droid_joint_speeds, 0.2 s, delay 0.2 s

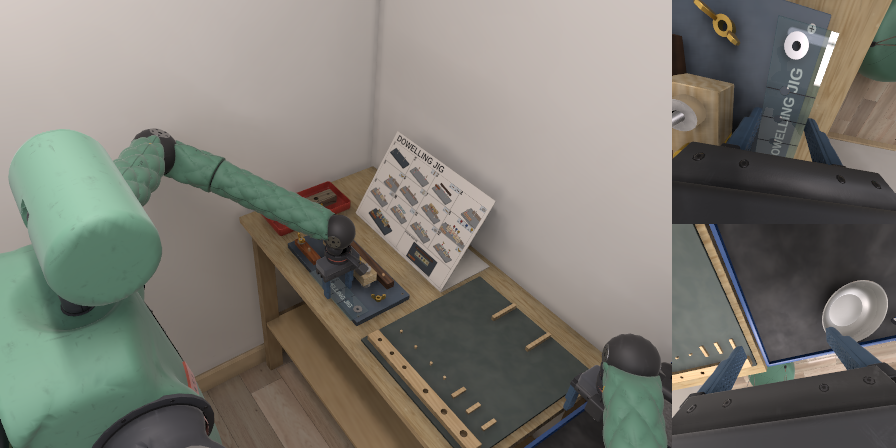R joints 59 49 -60 97 -109 97 -139, 811 -332 200, 0 0 -100, 0 -100 0, 110. L joints 62 61 -89 108 69 -72 -39, 673 366 31, 0 0 -100, -100 -2 0, 59. Torso joints 794. Camera 72 -575 1210, 41 65 -65, 85 -53 1

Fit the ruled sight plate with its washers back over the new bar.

[0.00, 0.00, 0.00, 0.00, 0.00, 0.00, 0.00, 0.00, 0.09, 0.06, 0.09, 0.11, 0.10, -0.15, 0.00, 0.51, 0.000]
